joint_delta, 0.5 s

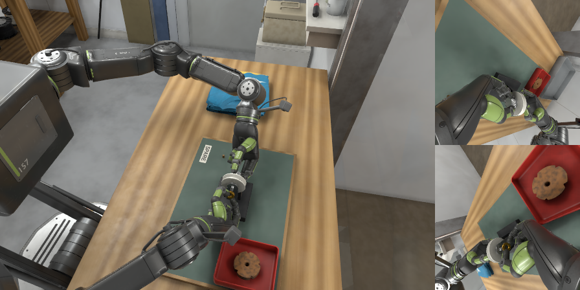R joints 69 28 -64 79 -82 51 -71, 589 34 87, -4 100 -2, 50 0 -87, 7, tips 17 30 107, 18 61 108, 6 44 66, -10 42 58, -22 41 53. L joints 85 36 -84 60 134 -70 82, 594 95 95, -22 -97 -6, -34 2 94, 15, tips 15 -32 124, 23 -62 125, 6 -62 124, -10 -43 56, -22 -42 51. Torso joints 240. Base. Camera 664 -398 742, -16 65 -74, 97 25 1

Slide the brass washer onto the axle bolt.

R501496499498497498503496t500501499i501496498m500500500r500500500l501500500 L500500500499500500500485t502484494i498509497m500508497r500500500l501500500 B500500500
